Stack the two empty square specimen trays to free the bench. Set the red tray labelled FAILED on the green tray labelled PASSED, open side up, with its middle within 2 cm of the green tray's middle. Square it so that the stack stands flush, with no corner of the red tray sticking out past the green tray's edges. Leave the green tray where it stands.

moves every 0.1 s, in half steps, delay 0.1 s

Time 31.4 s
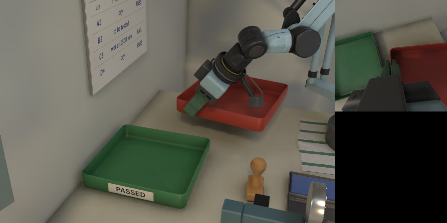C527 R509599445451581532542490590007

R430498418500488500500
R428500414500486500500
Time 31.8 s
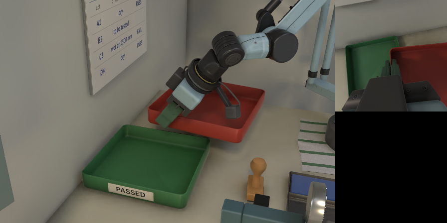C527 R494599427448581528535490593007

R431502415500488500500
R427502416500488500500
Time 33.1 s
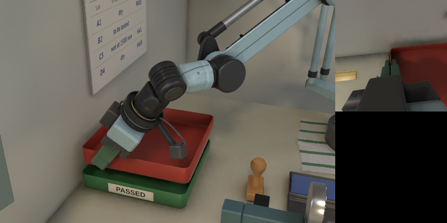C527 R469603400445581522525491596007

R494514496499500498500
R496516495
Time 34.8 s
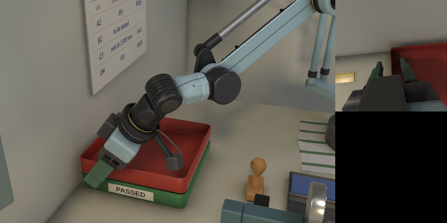C527 R468608399445581521525492597050

R502488499
R506466498
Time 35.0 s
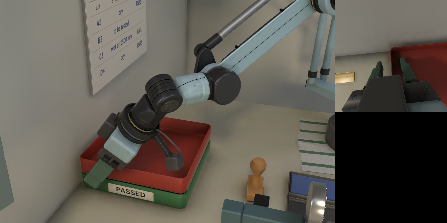C527 R468608399445581521525492596050

R510440497501500502500
R515416495501500504500
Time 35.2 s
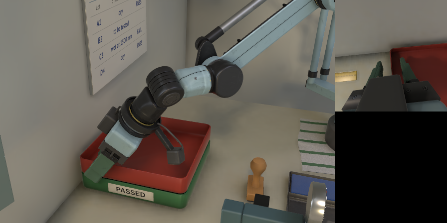C527 R469604399445581521525491596050

R520400491502500508500
R522396491505500509500
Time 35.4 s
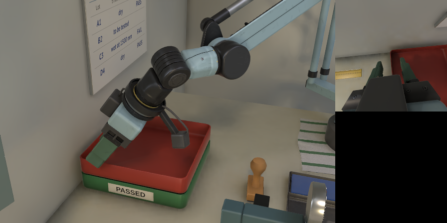C527 R471594398444580522525491596050

R523404493505500509500
R521422493502500508500
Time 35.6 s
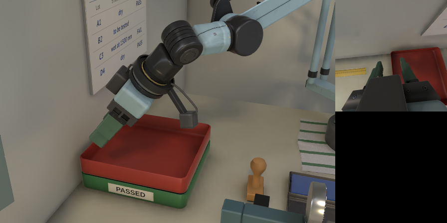C527 R473583397441578523525490596050

R515448495502500506500
R508478498
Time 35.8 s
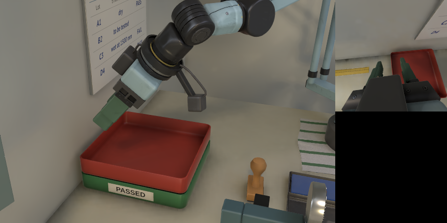C527 R475575397439576523525491596050

hold
hold
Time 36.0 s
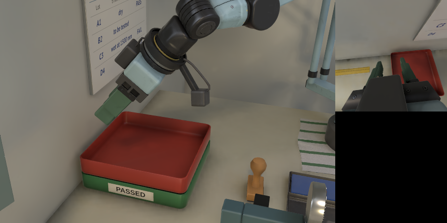C527 R476574396439575524525490596050

hold
hold
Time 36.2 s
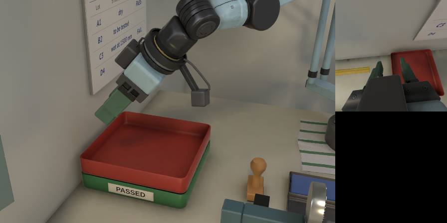C527 R476574396439575524525490596050

hold
hold
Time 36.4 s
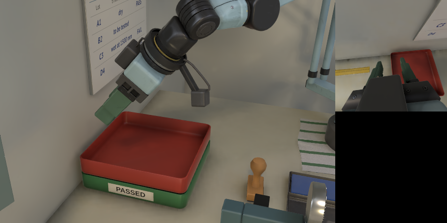C527 R476574396439575524525490596050

hold
hold
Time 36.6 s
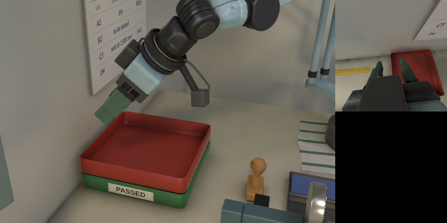C527 R476574396439575524525490596050

hold
hold
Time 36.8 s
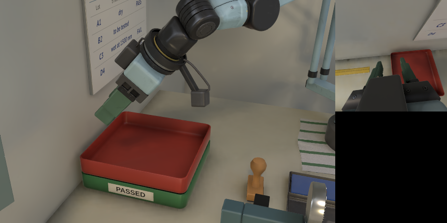C527 R476574396439575524525490596050

done
